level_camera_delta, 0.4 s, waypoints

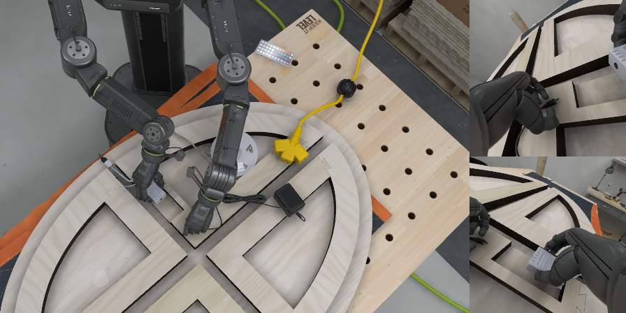R -126 1565 536, 24 94 -23, -68 -1 -74, 34, tips 12 15 105, 20 62 105, 5 62 105, -9 36 47, -18 35 42. L -22 1594 456, -13 99 1, 41 5 91, 9, tips 15 -24 90, 15 -55 92, 6 -36 62, -8 -33 56, -18 -33 50. Camera 1643, 6 92 38, 100 -6 0

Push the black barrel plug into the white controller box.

R500500500500500500485t504532489i498483496m500484494r500500500l500500500 L500502500500500500501t500500500i501500500m500500500r500500500l500500500
